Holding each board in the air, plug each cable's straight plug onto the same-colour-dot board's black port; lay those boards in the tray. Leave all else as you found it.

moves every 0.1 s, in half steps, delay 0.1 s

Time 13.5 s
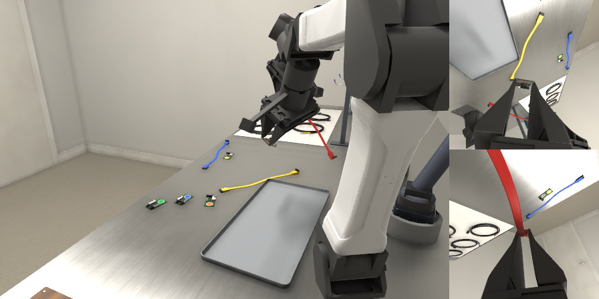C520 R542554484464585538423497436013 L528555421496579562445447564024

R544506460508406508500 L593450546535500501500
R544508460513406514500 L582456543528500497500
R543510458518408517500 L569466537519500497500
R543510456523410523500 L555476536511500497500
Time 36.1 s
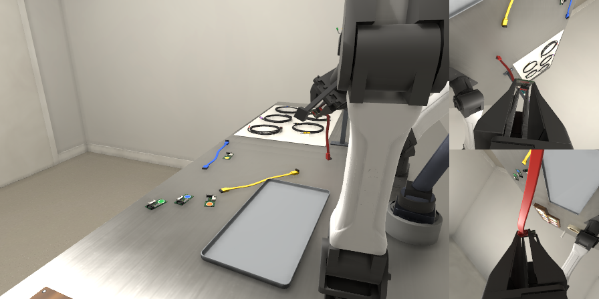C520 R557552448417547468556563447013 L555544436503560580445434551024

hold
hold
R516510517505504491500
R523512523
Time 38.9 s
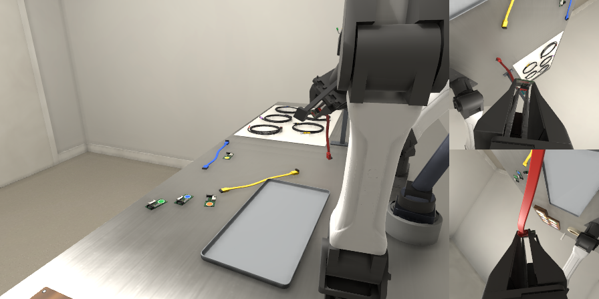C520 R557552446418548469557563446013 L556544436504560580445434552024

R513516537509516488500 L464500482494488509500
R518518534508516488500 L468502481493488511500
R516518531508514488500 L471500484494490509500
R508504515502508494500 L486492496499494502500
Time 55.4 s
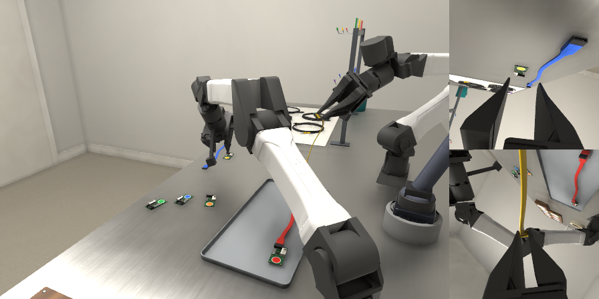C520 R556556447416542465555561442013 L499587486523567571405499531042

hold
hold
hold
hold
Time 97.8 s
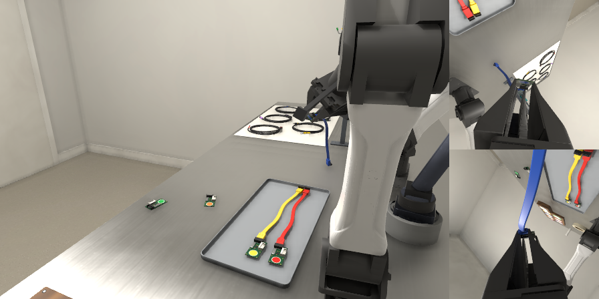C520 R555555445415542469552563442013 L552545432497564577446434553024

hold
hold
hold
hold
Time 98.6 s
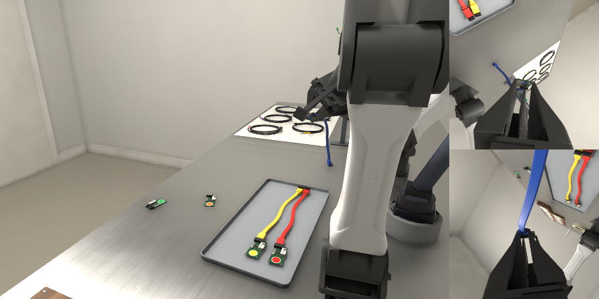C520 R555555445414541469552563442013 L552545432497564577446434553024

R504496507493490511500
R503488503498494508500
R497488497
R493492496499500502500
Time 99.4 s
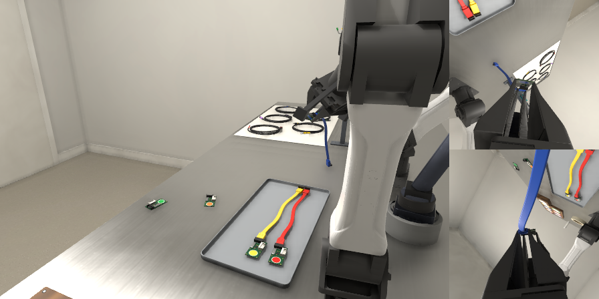C520 R555554445415536462552563442013 L552545432497564577446434552024

hold
hold
R487448472493486519500 L535480530513510489500
R482412445485472533500 L567466551523520477500
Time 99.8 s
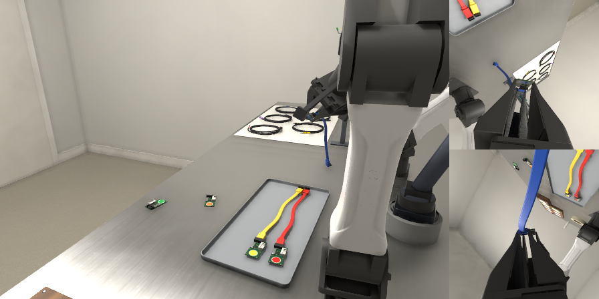C520 R555554445415536462552563442013 L552545432497564577446434552024

R483378419481458547500 L594454565531530469500
R483342394477444560500 L623438579540542461500
R491312373474432572500 L648424588546552454500
R500284357472422581500 L671410594552560448500
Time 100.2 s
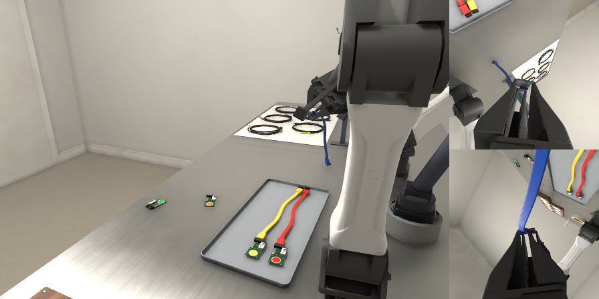C520 R554553444415533460552562441013 L553544433498562579446434551024

R509264347471414590500 L690398602557568443500
R517248341471408598500 L702388605562572440500
R520244342 L705384608564574439500
R518256350474412595500 L694390603561570442500
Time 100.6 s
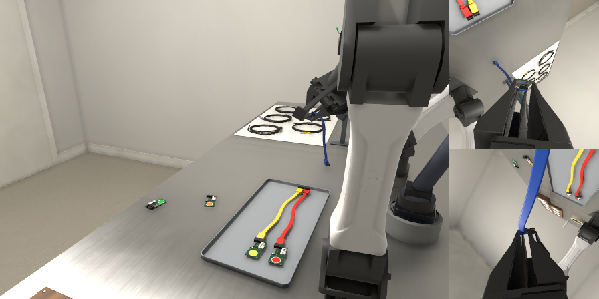C520 R554552443415532459552561440013 L553545433499562578446434552024

R506316388481436569500 L643422585545550456500
R494384432490464543500 L583456560526528472500
R497442474499488518500 L537478533511512489500
R502490509504506501500 L496494505501498502500
R506512524506512491500 L477500492496492507500
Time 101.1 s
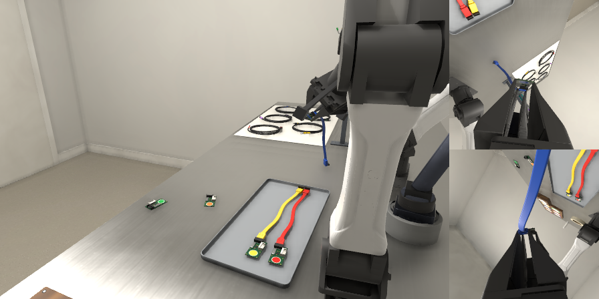C520 R554553444415534461552563442013 L552545433497563578446434552024

R509524534508518488500 L468502481492488512500
R512526530504518485500 L470502479492488512500
R513524528504516486500 L472502482
R505508512502508494500 L488498497499494504500
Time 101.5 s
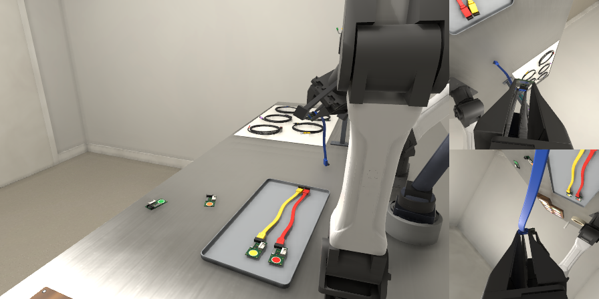C520 R554553445414536464551564443013 L552545432496564577446434552024

R499494496498500501500 L504492507502500499500
R498488493497500503500 L506490510505500497500
R497488497497500503500
L504492509
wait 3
R497488497499500504514
hold
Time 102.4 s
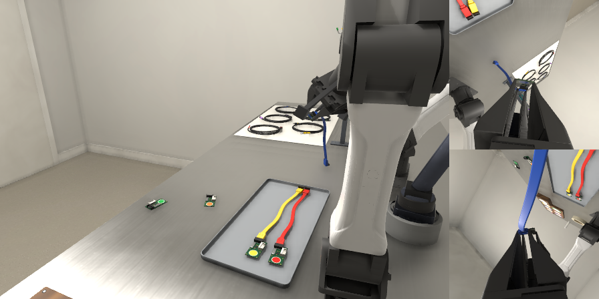C520 R554553444415536463552563443013 L552545432496564577446434552024

hold
hold
L501492504502500499500
L486496482494500500500
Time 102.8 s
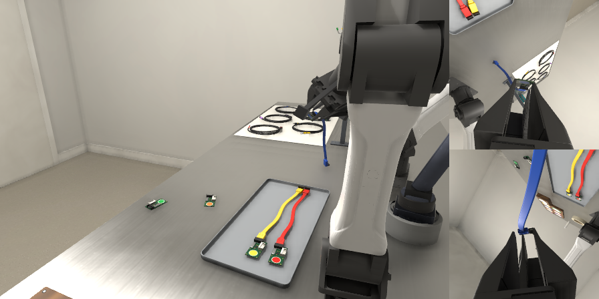C520 R554553444415536463552564443027 L552545432496564577446434552024

R498486499497500503500 L467500456483502502500
R508476508495502496500 L441496434465500501500
R519464515492506485500 L422490423451498497500
R517456505485514465500 L413490422446498479500
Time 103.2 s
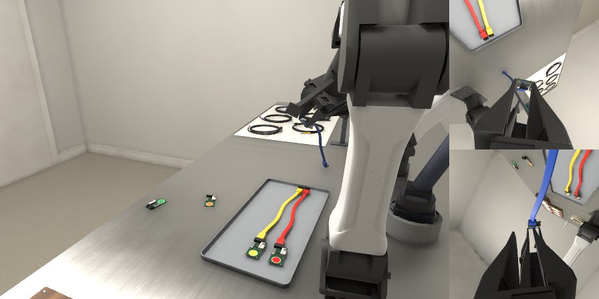C520 R555552445415538463553561442027 L545547424495576565447443563024

R511460482477522446500 L412506420447496461500
R501476467477532432500 L415524415460490441500
R497492460480536428500 L422532412482484431500
R495500457485542427500 L422534423511474430500
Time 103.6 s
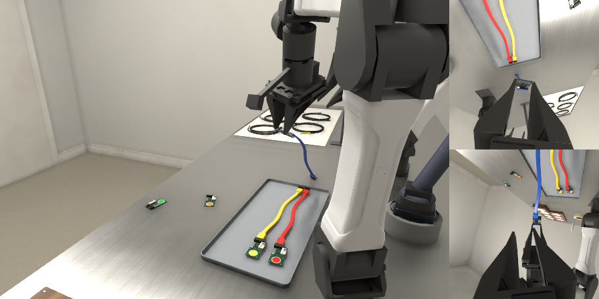C520 R557546442427561469560534427027 L529549408517590540434480572024

R493502457490544431500 L424542428531468440500
R491502456495540441500 L431558425534472459500
R493502459501536452500 L435576426527480476500
R493500465503528466500 L439598427515488490500
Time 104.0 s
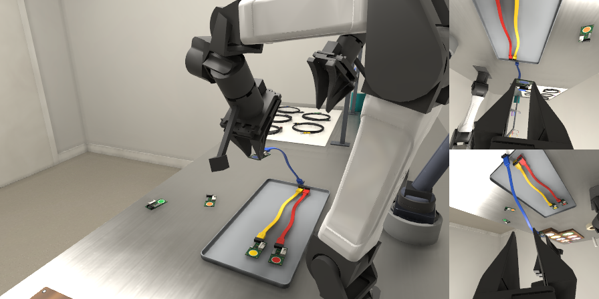C520 R556546435451585482546507412027 L513559395536573557418496557024

R493500471502520476500 L445610429505494495500
R495500482502512486500 L453616437501498498500
L464614449498500499500
L478604461
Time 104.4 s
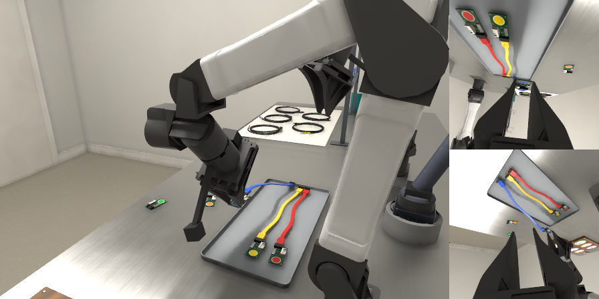C520 R555546430462592488536503407027 L503579382535571561416496554024

L485588471
L491568479
L495550486
L499534489
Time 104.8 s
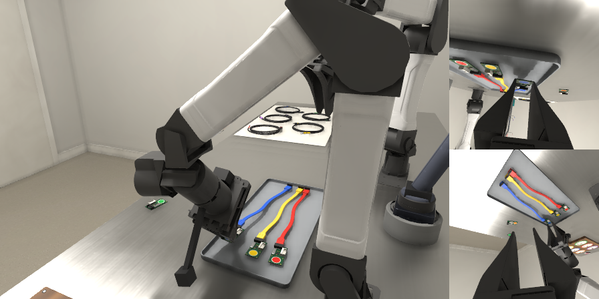C520 R555546430462592488536502407027 L500593377535571561416496554024

L500524494
L502518494
L502516494
L502518492
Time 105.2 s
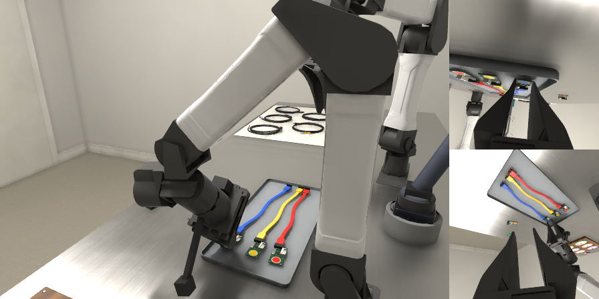C520 R555546430462592488536502407027 L499596377535571561416496554024

L502520492
L502520492496500499500
hold
hold
R506510524502512501515 L502514494496500499518
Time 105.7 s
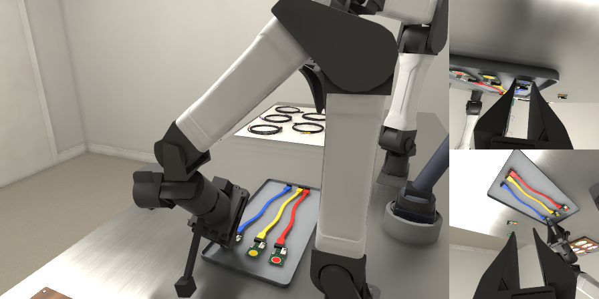C520 R555546430462592488536502407027 L499596377535570562416495553024

R515524552502524501500 L501510498498500501500
R527538582500536500500 L499510496
R534542603499544502500 L501506496496500501500
R541544615501550502500 L500480500492498500500
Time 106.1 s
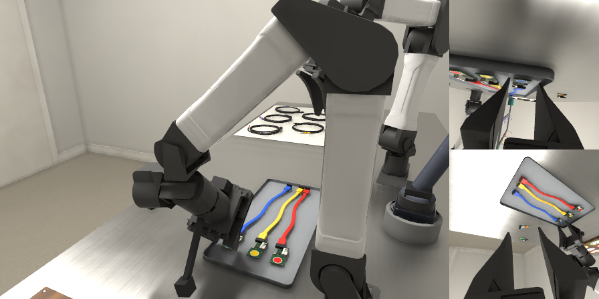C520 R557550438462592493525503403042 L499596377535570562415495553042

R546546618502552501500 L499450504485492500500
R548548615500552500500 L497428510471478500500
R546548606498548499500 L499424512458462503500
R541544592498542499500 L501430513453444504500
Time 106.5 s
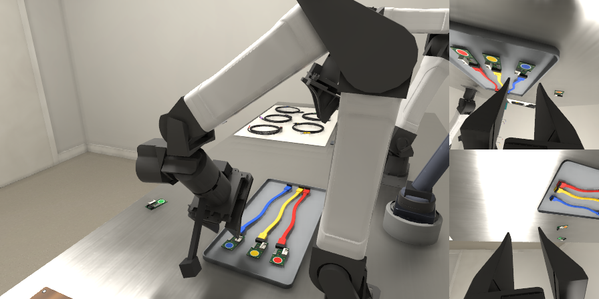C520 R565560461461592507488503401042 L500588378532577556411504545042

R535538578498534499500 L501434513457432507500
R523528560498526499500 L503438511466424509500
R515520544498518499500 L503438513478422513500
R508512525 L503436513489420516500
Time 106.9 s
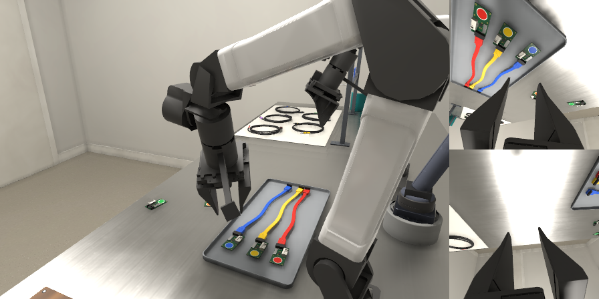C520 R571566475465592515467503406042 L501578380508591541400509501042

L502436517502422517500
L502438517510430515500
R500502500499500502500 L505444514515440514500
L506452510514456510500
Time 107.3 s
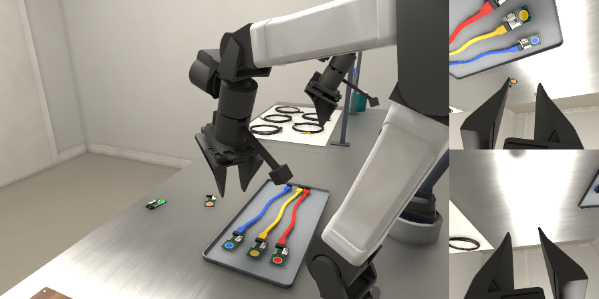C520 R571567477465592516464503407042 L503568382482591537411501454042

L507462506511470507500
L503474503507484504500
hold
hold
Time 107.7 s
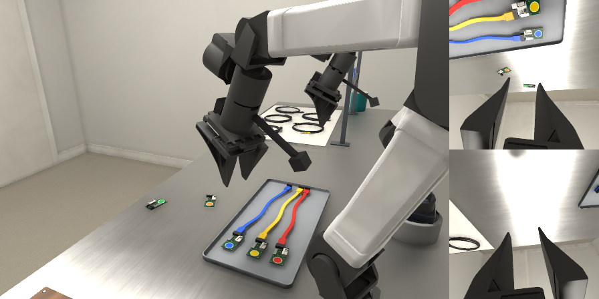C520 R571567477465592516464503407042 L504563382473589537421501439042

L500490500501498502500
hold
hold
hold
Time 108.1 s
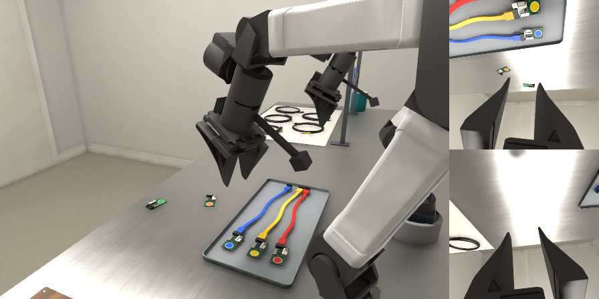C520 R571567477465592516464503407042 L504563382473589537421501439042

hold
hold
hold
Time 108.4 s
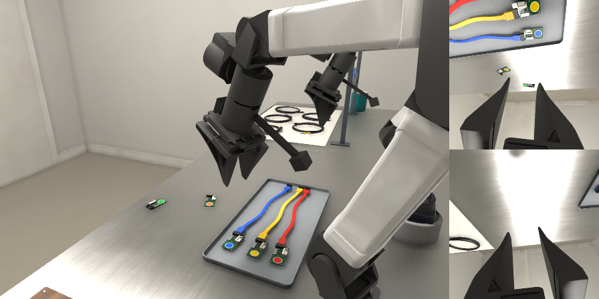C520 R571567477465592516464503407042 L504563382473589537421501439042

hold
hold
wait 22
L500490500
done
